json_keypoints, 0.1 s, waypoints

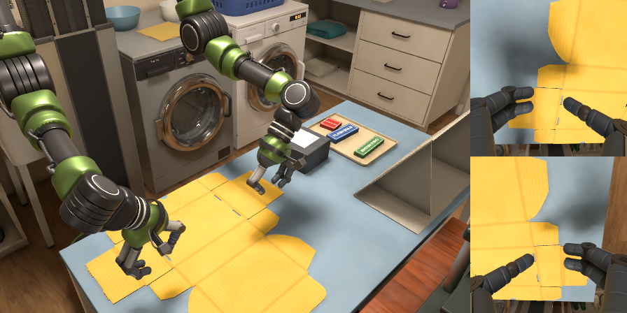R 612 -168 97, 0 8 -100, 2 -100 -8, 40, tips 0 -29 129, 12 28 131, -12 28 131. L 604 158 97, 0 -8 -100, 2 -100 8, 40, tips 0 29 130, 12 -28 131, -12 -28 131. Base. Camera 1108 -376 737, -62 52 -59, 65 76 -1
{"right": {"points": [612.7, -177.4, 216.7, 611.7, -138.1, 99.4, 613.0, -197.6, 94.7], "thumb": [0.0, -28.9, 129.3], "index": [11.5, 28.0, 130.8], "middle": [-11.5, 28.0, 130.8]}, "left": {"points": [604.1, 168.0, 216.9, 605.0, 128.7, 99.7, 603.7, 188.1, 94.9], "thumb": [0.0, 28.7, 129.6], "index": [11.5, -28.0, 130.8], "middle": [-11.5, -28.0, 130.8]}, "base": [0.0, 0.0, 0.000]}

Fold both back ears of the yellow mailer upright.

{"right": {"points": [612.9, -177.7, 201.0, 612.0, -138.1, 83.8, 613.3, -198.2, 79.0], "thumb": [0.0, -29.1, 129.4], "index": [11.5, 28.3, 130.9], "middle": [-11.5, 28.3, 130.9]}, "left": {"points": [604.6, 168.8, 201.3, 605.4, 129.8, 84.0, 604.1, 188.6, 79.3], "thumb": [0.0, 28.5, 129.1], "index": [11.5, -27.4, 130.5], "middle": [-11.5, -27.4, 130.5]}, "base": [0.2, -0.4, 0.000]}
